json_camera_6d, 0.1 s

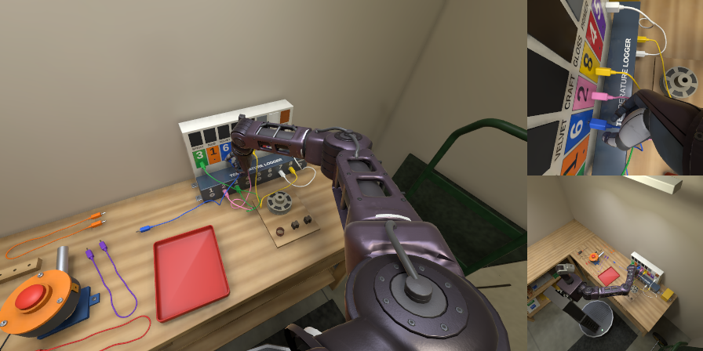R -111 -47 756, -74 19 65, 66 43 62, 11, tips 13 23 105, 13 56 105, 6 36 62, -8 34 53, -19 34 48. Base. Head -37 46. Camera 638, 1 -70 -71
{"arm": {"position": [-0.111, -0.047, 0.756], "rotation": [0.161, -0.884, 0.438, 0.658, 0.428, 0.620], "gripper": 0.011, "thumb": [0.013, 0.023, 0.105], "index": [0.013, 0.056, 0.105], "middle": [0.006, 0.036, 0.062], "ring": [-0.008, 0.034, 0.053], "little": [-0.019, 0.034, 0.048]}, "base": [0.000, 0.000, 0.000], "head": [-0.644, 0.803]}

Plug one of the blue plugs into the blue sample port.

{"arm": {"position": [-0.112, -0.047, 0.758], "rotation": [0.162, -0.884, 0.438, 0.658, 0.428, 0.620], "gripper": 0.011, "thumb": [0.013, 0.023, 0.104], "index": [0.013, 0.055, 0.105], "middle": [0.006, 0.036, 0.062], "ring": [-0.008, 0.034, 0.055], "little": [-0.018, 0.033, 0.050]}, "base": [0.000, 0.000, 0.000], "head": [-0.644, 0.803]}
